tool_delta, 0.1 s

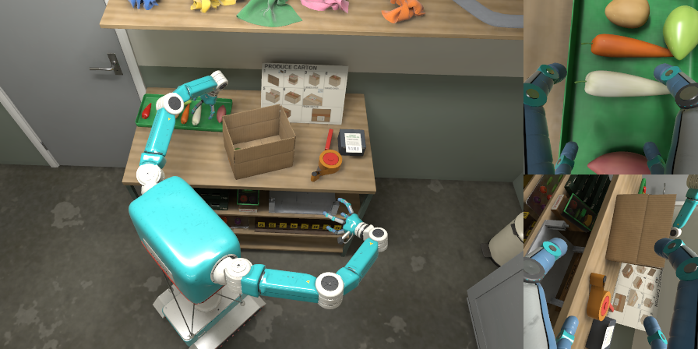R 296 1476 754, -63 37 68, 33 -67 67, 110, tips 0 -62 123, 62 0 123, 0 62 123, -62 0 124. L -297 1546 1386, -46 89 0, -62 -32 72, 110, tips 0 61 124, 62 0 123, 0 -62 124, -62 0 124. Base. Camera 1642, 0 84 54, 100 0 0

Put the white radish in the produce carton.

R500500500500500500501t500500500i500500500m500500500r500500500 L500509516506491504496t500499500i496500500m500503500r504500500 B500500500
